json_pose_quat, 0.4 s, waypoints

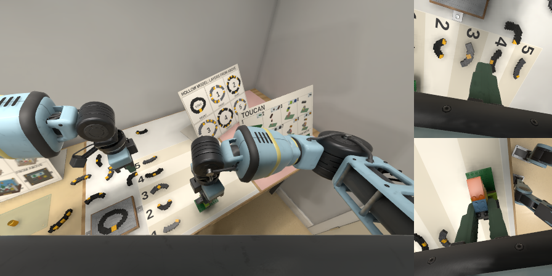R 335 2 113, 0 1 -100, -87 -49 0, 16. L 398 253 162, 1 1 -100, 85 52 1, 0. Base. Head 0 48. Camera 145 0 593, 67 0 -74, 0 -100 0
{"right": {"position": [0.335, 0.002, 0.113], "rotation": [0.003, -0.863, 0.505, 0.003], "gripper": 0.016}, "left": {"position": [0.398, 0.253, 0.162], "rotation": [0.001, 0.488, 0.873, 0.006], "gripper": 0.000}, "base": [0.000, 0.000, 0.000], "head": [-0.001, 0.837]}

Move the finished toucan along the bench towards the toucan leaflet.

{"right": {"position": [0.378, -0.157, 0.111], "rotation": [0.002, -0.863, 0.505, 0.003], "gripper": 0.000}, "left": {"position": [0.398, 0.252, 0.162]}}
